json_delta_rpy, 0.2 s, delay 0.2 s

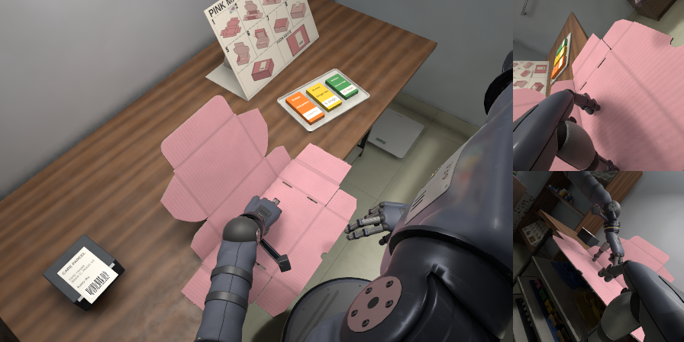R 169 -102 795, 42 39 -82, 60 56 57, 96, tips 15 -13 123, 23 106 124, 6 106 125, -10 40 66, -22 39 60. L 394 37 797, 26 -2 -96, -2 100 -3, 88, tips 13 6 124, 22 -96 126, 6 -98 125, -10 -41 66, -21 -39 59. Base. Camera 136 355 1648, 36 -43 -83, -78 -63 -2

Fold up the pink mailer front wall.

{"right": {"position": {"x": 7.6, "y": 8.6, "z": -28.9}, "rotation": {"roll": 1.7, "pitch": -4.2, "yaw": -0.7}}, "left": {"position": {"x": 0.3, "y": -0.3, "z": -0.3}, "grip": 0.91, "thumb": {"thumb_x": 1.2, "thumb_y": -1.0, "thumb_z": -0.5}, "index": {"index_x": 1.6, "index_y": -0.6, "index_z": 0.1}}}
